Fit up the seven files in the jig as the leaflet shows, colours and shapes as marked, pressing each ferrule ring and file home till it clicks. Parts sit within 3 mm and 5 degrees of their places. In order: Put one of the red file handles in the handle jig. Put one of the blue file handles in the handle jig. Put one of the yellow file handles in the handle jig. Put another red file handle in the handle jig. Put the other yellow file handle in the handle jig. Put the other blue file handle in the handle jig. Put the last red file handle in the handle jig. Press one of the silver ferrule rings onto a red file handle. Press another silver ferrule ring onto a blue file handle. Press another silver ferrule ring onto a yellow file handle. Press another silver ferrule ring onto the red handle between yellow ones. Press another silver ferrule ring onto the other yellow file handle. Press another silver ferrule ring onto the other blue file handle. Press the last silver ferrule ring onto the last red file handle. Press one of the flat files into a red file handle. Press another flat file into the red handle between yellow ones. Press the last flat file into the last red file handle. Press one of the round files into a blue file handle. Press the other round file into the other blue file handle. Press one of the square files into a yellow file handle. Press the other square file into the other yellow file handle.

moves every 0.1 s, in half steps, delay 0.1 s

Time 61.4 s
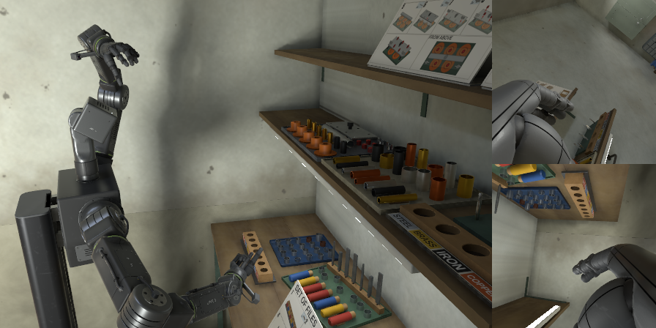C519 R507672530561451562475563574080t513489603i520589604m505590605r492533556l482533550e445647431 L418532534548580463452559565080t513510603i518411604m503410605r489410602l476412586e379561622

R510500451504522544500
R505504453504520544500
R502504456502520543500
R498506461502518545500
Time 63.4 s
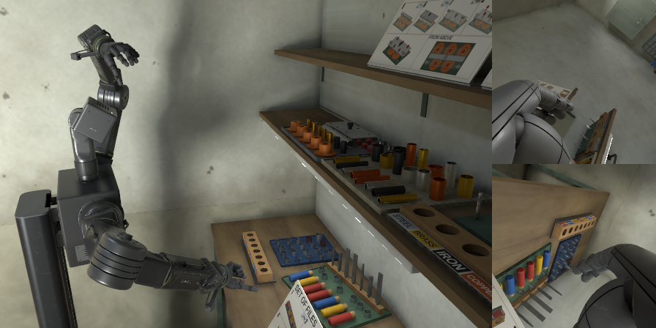C519 R500682506586544525462525589080t513489603i520589604m505590605r492533556l482533550e436612427 L418532534548580463452559565080t513510603i518411604m503410605r489410602l476412586e379561622

hold
hold
hold
hold
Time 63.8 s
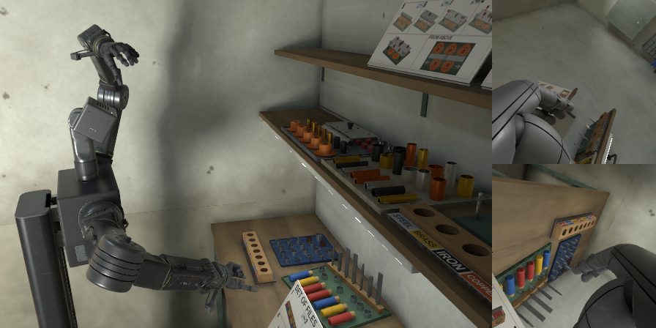C519 R500682506586544525462525589080t513489603i520589604m505590605r492533556l482533550e436613426 L418532534548580463452559565080t513510603i518411604m503410605r489410602l476412586e379561622

hold
R495498503 L493498502
L492498504
hold
hold
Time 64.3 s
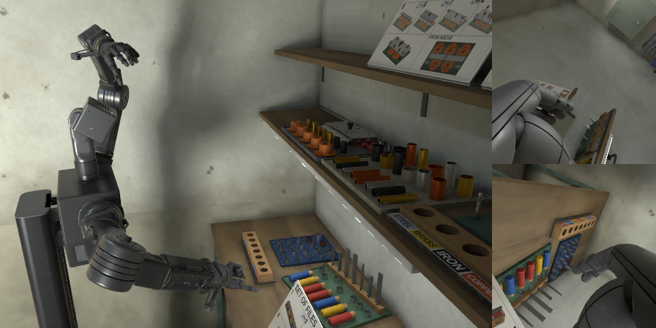C519 R500682506586544525462525589080t513489603i520589604m505590605r492533556l482533550e436613427 L418532534548580463452559565080t513510603i518411604m503410605r489410602l476412586e379561622

hold
hold
R497498501
B501501500
